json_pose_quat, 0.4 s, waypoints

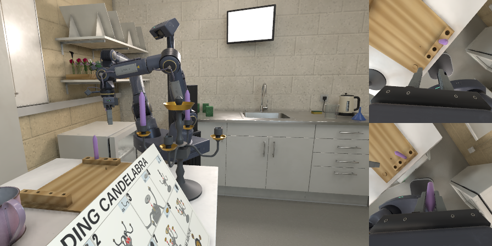R 304 -198 1243, 12 0 -99, 0 -100 0, 20. L 418 36 1129, 0 0 -100, -39 -92 0, 40. Base. Camera 904 1024 1330, -70 -69 -20, -70 72 -1
{"right": {"position": [0.304, -0.198, 1.243], "rotation": [0.001, -0.998, -0.001, -0.058], "gripper": 0.020}, "left": {"position": [0.418, 0.036, 1.129], "rotation": [0.002, -0.980, 0.197, 0.002], "gripper": 0.040}, "base": [0.000, 0.000, 0.000]}

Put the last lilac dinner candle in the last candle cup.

{"right": {"gripper": 0.000}, "left": {"position": [0.472, -0.035, 1.091], "rotation": [0.000, -0.954, 0.301, 0.001]}}
